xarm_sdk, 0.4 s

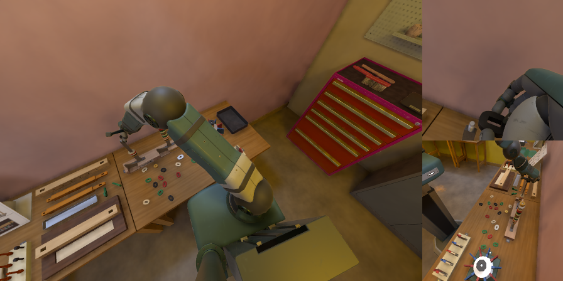R 583 452 310, -6 44 -90, 99 13 0, 13, tips 17 26 106, 17 65 108, 6 43 69. Base. Camera 6 150 978, 50 -18 -84, -33 -94 0
arm.set_servo_cartesian([583.2, 452.3, 309.7, -179.7, -26.2, 97.5])
arm.set_gripper_position(115)
arm.move_thumb(17.3, 26.4, 106.1)
arm.move_index(17.4, 65.4, 107.7)
arm.move_middle(6.4, 43.3, 68.5)
base.move(0.0, 0.0, 0.0)

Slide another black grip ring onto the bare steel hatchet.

arm.set_servo_cartesian([589.8, 451.4, 309.7, -180.2, -26.2, 97.5])
arm.set_gripper_position(98)
arm.move_thumb(17.1, 27.1, 105.6)
arm.move_index(18.0, 63.9, 107.4)
arm.move_middle(6.3, 43.3, 69.2)
base.move(0.1, 0.0, 0.0)
